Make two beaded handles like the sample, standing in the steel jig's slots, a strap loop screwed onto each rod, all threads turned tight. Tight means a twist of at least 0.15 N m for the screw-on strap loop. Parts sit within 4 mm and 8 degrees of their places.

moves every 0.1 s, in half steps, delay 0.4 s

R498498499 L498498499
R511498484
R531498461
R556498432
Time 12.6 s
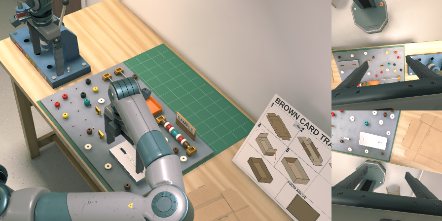C547 R487803487500600500566500425128e516749408 L419791572500600500434500575128e344737611

R575498409
R587498395e477536386
R593500389e471534388
R592500391e467534393
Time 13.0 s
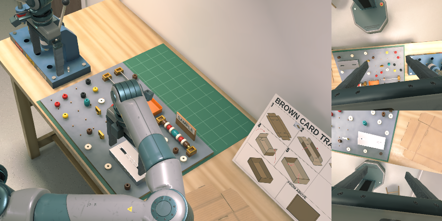C547 R491803482500600500566500425128e516752402 L419792572500600500434500575128e344737611

R590498392e466536404
R583498402e468528421
R568498417
R547498442
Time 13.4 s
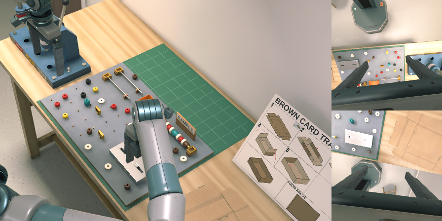C547 R508803463499600500566501425128e511758383 L419791572500600500434500575128e344737611

hold
hold
hold
hold
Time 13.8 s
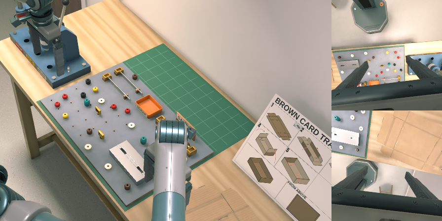C547 R519803450499600500566501425128e506762371 L419791572500600500434500575128e344737611

hold
hold
hold
R496496499 L494498498
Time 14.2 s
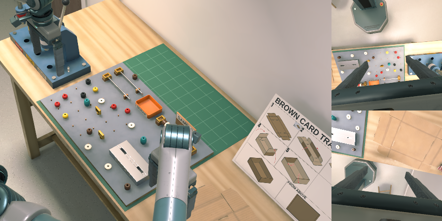C547 R520803449500600500566500425128e506762370 L419791572500600500434500575128e344737611

hold
hold
R496496501
L496498499
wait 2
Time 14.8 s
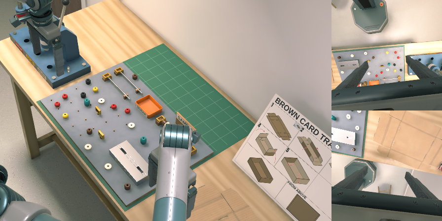C547 R520803449500600500566500425128e506762370 L419791571500600500434500575128e344737611

R496498499 B501500498
B506500487
B515500471
B522500457
B523499454
B519499463
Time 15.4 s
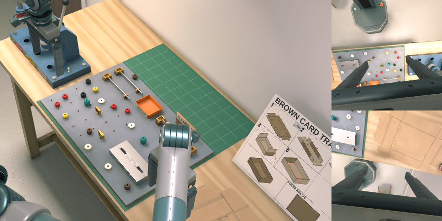C547 R520803449500600500566500425128e506762368 L419791571500600500434500575128e347737611

B510500481
hold
hold
hold
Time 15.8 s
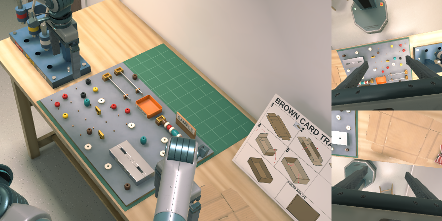C547 R526804435499600500556500417128e501762357 L442792569499600500444500583128e372737617

hold
hold
hold
hold
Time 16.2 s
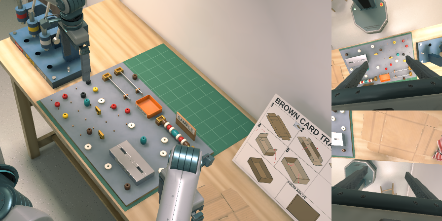C547 R524802433500600500555500416128e500762356 L441791568500600500445500584128e374736618

hold
L501498511500498500500
L512502524501494498500
R499500502 L528526543504482495500
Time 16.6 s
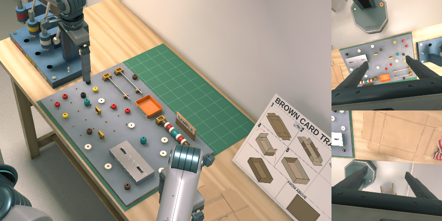C547 R526803433500600500555500416128e500762356 L443791568500600500445500584128e374737618

L537554560509468488475
L542580572517446482500
L545592579523428477463e504530509
L546598581529416477500e520524503
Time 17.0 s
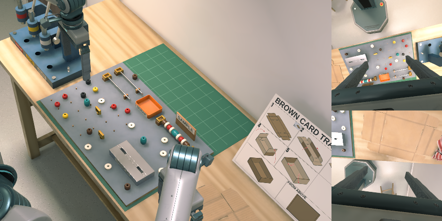C547 R525803433500600500555500416128e500762356 L444792571501600500442500582128e374738618

L544598581533412478473e540522497
L542598582536412483500e563524488
L540596581539412486475
L537596583539410492500
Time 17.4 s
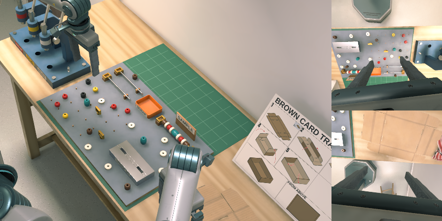C547 R525803433500600500555500416128e500762356 L451804582507599511421499562077e374743620

L534594582540410497500
L530594579541410501500
L529594576540412507500
L529596576537418510500
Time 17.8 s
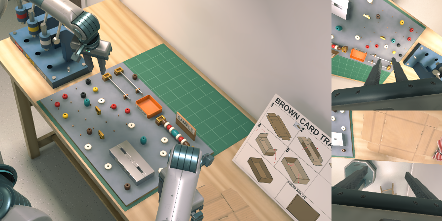C547 R525803433500600500555500416128e500762356 L459823597502593536400499509024e386747618

L529596574532426511500
L528586566523448508500
L523570552515468504500
L516544533
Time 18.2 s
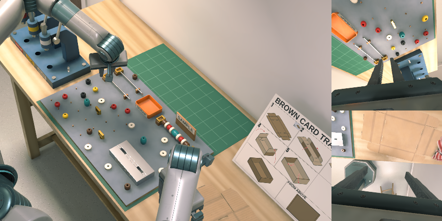C547 R525803433500600500555500416128e500762356 L464838610477583550408498460024e406757611

hold
hold
hold
L498500499500500500500
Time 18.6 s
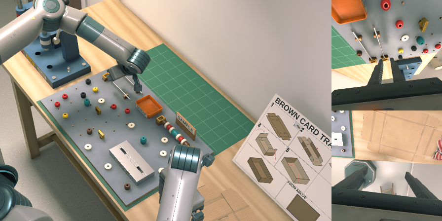C547 R526803433500600500555500416128e500762356 L469851619460577550421500439024e417768604

hold
hold
L498498501
L498514501
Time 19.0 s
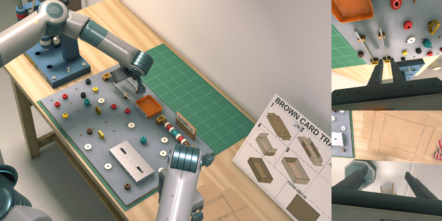C547 R525803433500600500555500416128e500762356 L469852620461577551421500439024e418769604

L499544502
L499562502
L499556502
L498534499
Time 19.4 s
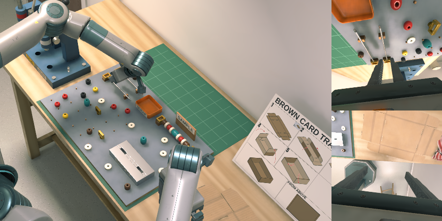C547 R525803433500600500555500416128e500762356 L469852620460577551421500438024e418769604

hold
L496504499498500499476
hold
hold
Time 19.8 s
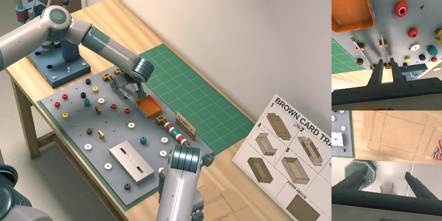C547 R526803433500600500555500416128e500762356 L469862620460576551421500438024e420775603

hold
L498486499
L498460499e498472499
L501438488501498498500
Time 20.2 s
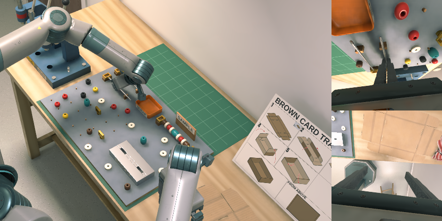C547 R525803433500600500555500416128e500762356 L469862620460577550421500438004e420775603

L509432467499496496500
L519442432494486492500
L528456400489474487500
L536468377483458479500e529480469
L538476367481448470500e526476472
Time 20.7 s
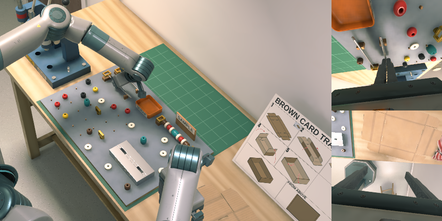C547 R525803433500600500555500416128e500762356 L470855618461577550422500438004e419770603

L541480364479440463500e518474480
L541482364482436460500
L543482365485434456500
L545482367487434455500
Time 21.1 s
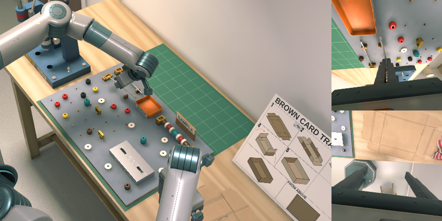C547 R526803433500600500555500416128e500762356 L475849603461583539432502426004e423766599

L547482368492434454500
L548482370496434453500e506498493
L550480373502434455500
L549478374506434456500
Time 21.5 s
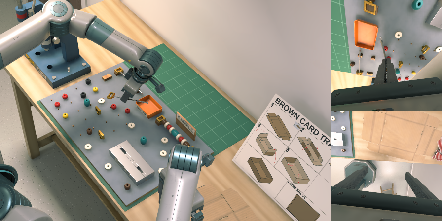C547 R525803433500600500555500416128e500762356 L482846581471594519463507407004e424762598

L548476378510436455500
L547476380514436456500
L545476380517438459500
L546476378518440464500
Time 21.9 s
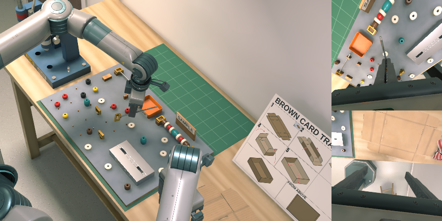C547 R525803433500600500555500416128e500762356 L492843558493599511507512401004e426761595

L543476381519448470500
L539476386515462477500
L530486405510476486500
L520500433
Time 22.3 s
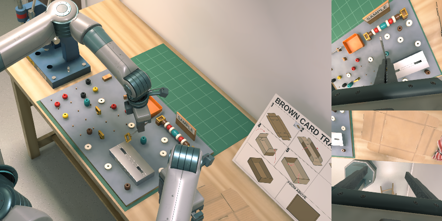C547 R525803433500600500555500416128e501762356 L500839538510597521544515411004e435755583

L510508463
L502508484
hold
hold
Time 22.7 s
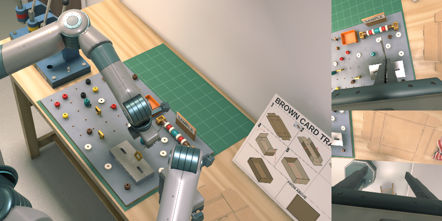C547 R526803433500600500555500416128e501762357 L506837522515594530560516421004e445753566

hold
L496506499
L496516499
L496522499
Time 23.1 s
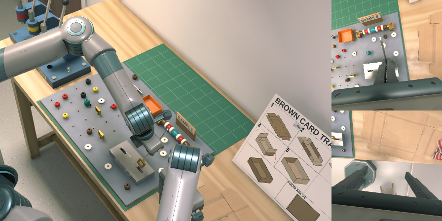C547 R525803433500600500555500416128e501762357 L507838519515594530561515422004e446754564

L498524499
L498518499
L500514500
L501506498
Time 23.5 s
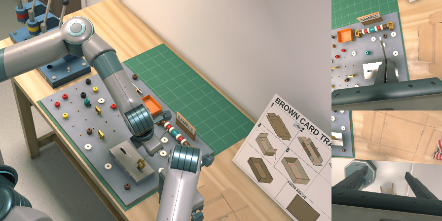C547 R525803433500600500555500416128e501762357 L507840519515594530561515422004e446755564

L502502499503500497500
L498496493510502486500
L492492490519504476500
L486488484526506466500
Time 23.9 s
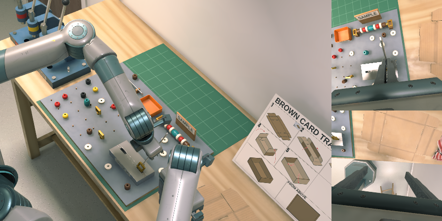C547 R525803433500600500555500416128e501762357 L507844519515594530561515422004e447757563

L482488481529508462500e511468451
L481490480530508460500e513472444
L479492480527508462500e515478438
L476494481524508459500
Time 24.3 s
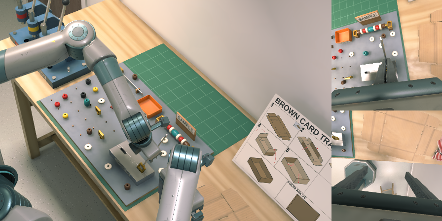C547 R525803433500600500555500416128e501762357 L507843518523590536561516422004e447754560

L474496482517506459500
L475498491506504464500
L480500499491502473500
L484504504484502481500
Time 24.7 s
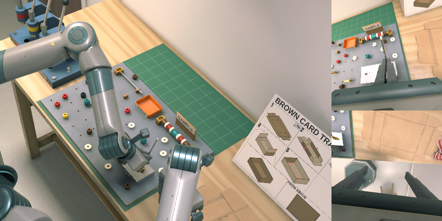C547 R525803433500600500555500416128e501762357 L504841515543575550561517422004e450750550

L488508507483500487500
L490516506488500492500
L493518504
L494514500
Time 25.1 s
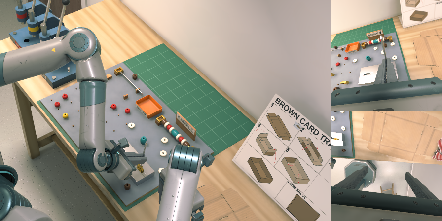C547 R525803433500600500555500416128e501762357 L500841514557564551561508422004e450751549

L494508500498500499500
hold
hold
hold
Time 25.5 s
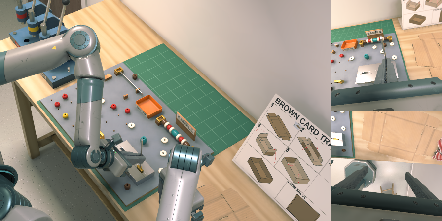C547 R526803433500600500555500416128e501762357 L500844515561564548562500421004e450753552

L496502499
L496504499499500502523
hold
hold
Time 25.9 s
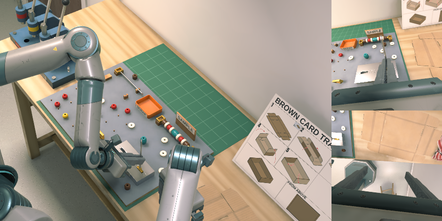C547 R525803433500600500555500416128e501762357 L499845515561563547561500421004e450754552

hold
L494498500
L478492488498500501500
L462486473495502503500e501490490
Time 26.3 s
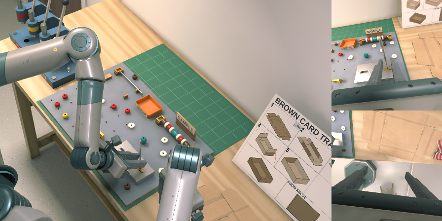C547 R525803433500600500555500416128e501762357 L499845515561564547561500421027e450754552

L454488463490506514503
L457498459483510524506
L467510462478514533500
L474520466476514535500
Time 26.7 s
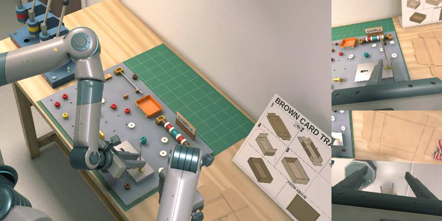C547 R525803433500600500555500416128e501762357 L496844512560565546561500421027e450754552

L478526467475516537500
L482530468475516537500e487522546
L488534468478516535500e490524535
L491534471481514530503
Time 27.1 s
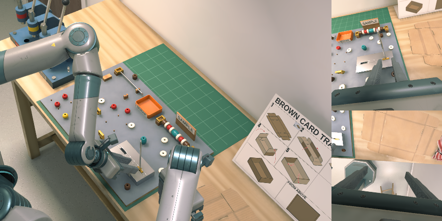C547 R525803433500600500555500416128e501762357 L491845506552578536556501417033e448752557

L493526479486508521500
hold
hold
hold
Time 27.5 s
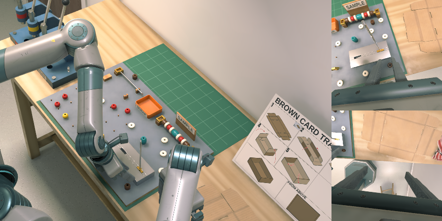C547 R525803433500600500555500416128e501762357 L489852501536591520548501412036e447756563

hold
hold
hold
L500530500
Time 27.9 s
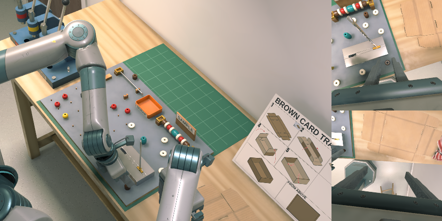C547 R525803433500600500555500416128e501762357 L489853500533593517547500412036e446758564

L500558500
L500564500
L499548502
L498524501
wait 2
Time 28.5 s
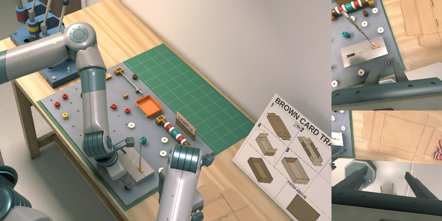C547 R525803433500600500555500416128e501762357 L489860500533593517547500412036e448763564

hold
L498498499500500500465
hold
hold
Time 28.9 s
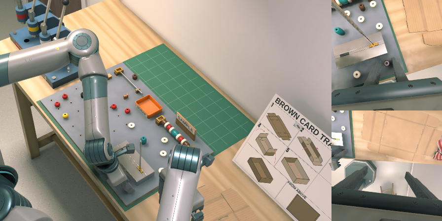C547 R525803433500600500555500416128e501762357 L489863500533593517547500412036e448766563

hold
L498494501
L498472501
L498442501e493458502
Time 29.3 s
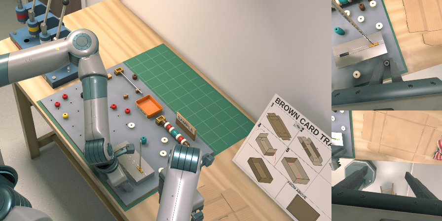C547 R525803433500600500555500416128e501762357 L489863500533593517547500412019e448766563

L498410501e488436505
L499388504e481418507
L500378506
L504374509
L508372517
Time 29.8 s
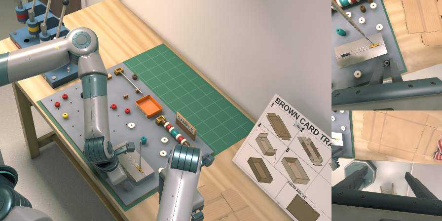C547 R526803433500600500555500416128e501762357 L489858500533593517547500412019e447760564

L513374522
L522380535
L529392547
L534410557
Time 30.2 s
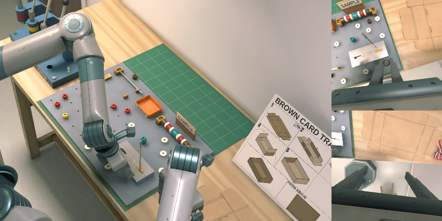C547 R525803433500600500555500416128e501762357 L490839501533593517547500412019e443747566

L536430558
L529460547
L520486532
L509502519
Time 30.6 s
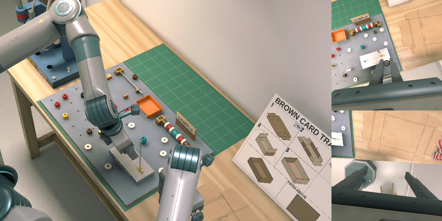C547 R525803433500600500555500416128e501762357 L495818508533593517547500412019e436738571

hold
hold
hold
hold
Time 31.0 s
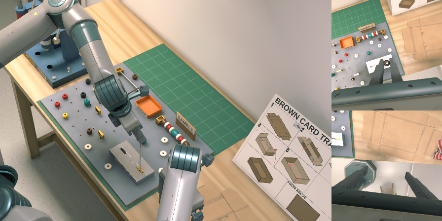C547 R525803433500600500555500416128e501762357 L499813514533593517547500412019e434737575

L496500499
L496504499e504498495
L496508499
L496510499
L496512499
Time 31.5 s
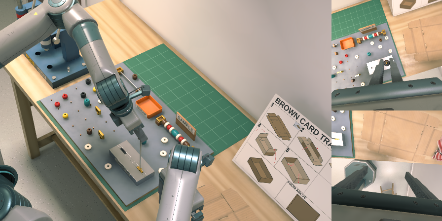C547 R525803433500600500555500416128e501762357 L499814515533593517547500412019e434737575

L498510501
L498506501
hold
hold
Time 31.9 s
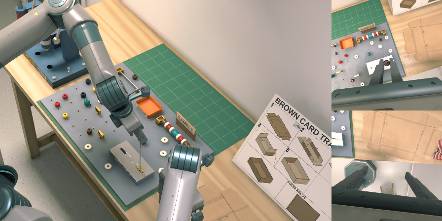C547 R525803433500600500555500416128e501762357 L499816514533593517547500412019e434737575

hold
L496524501
L496550501
L496580501
L498594501
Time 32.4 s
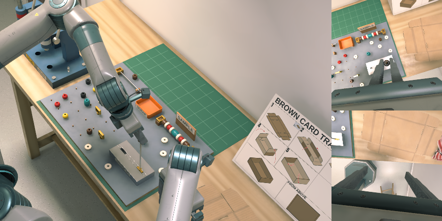C547 R525803433500600500555500416128e501762357 L499817515533593517547500412019e434738575

L498604501
L498606501
L498606501e522568494
L496602499e521566491
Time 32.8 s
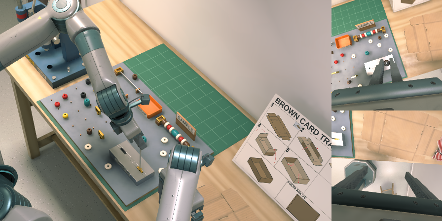C547 R525803433500600500555500416128e501762357 L499830515533593517547500412019e437744575

L496586499e517556492
L496568499
L498540501
hold
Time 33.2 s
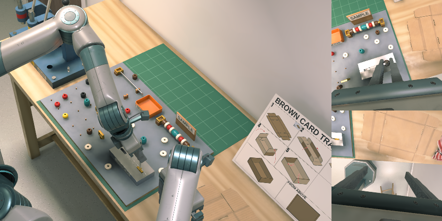C547 R525803433500600500555500416128e501762357 L499847515533593518547500412019e440755575

hold
hold
hold
L498498501500500500514
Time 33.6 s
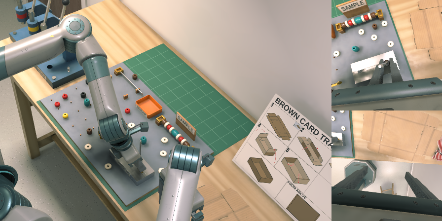C547 R525803433500600500555500416128e501762357 L499854515533593517547500412019e442761574

hold
hold
hold
L507484504
L523460513
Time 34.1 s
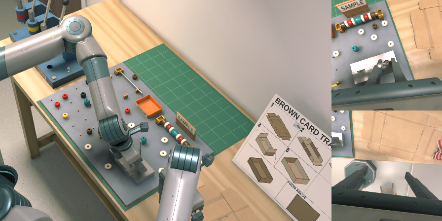C547 R525803433500600500555500416128e501762357 L499854515533593517547500412033e442761574

L543430524501504498500
L559406533501508498500
L570392538500514500500
L575384537500520500500e481448507
L574382539500524500503e481450507
